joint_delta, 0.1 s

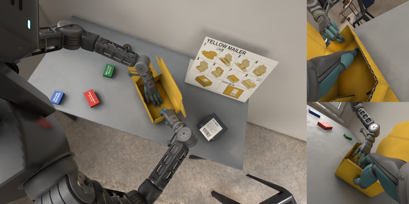R joints 10 35 -12 98 79 -73 -65, 492 -216 47, 10 20 -97, 24 95 22, 14, tips 16 37 122, 23 66 124, 7 67 123, -11 44 56. L joints 59 19 -82 73 82 -51 -56, 539 -32 -1, 19 7 -98, 16 98 10, 30, tips 55 -104 75, 27 -144 97, 4 -154 102, -17 -145 98. Torso joints 311. Base. Camera 209 -273 913, 31 18 -93, 77 -62 14

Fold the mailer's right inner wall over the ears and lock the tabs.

R505492483473492492506495t500501500i500496500m500497500r500501502 L507492483500480486523484i500503503m505508509 T498 B500500500
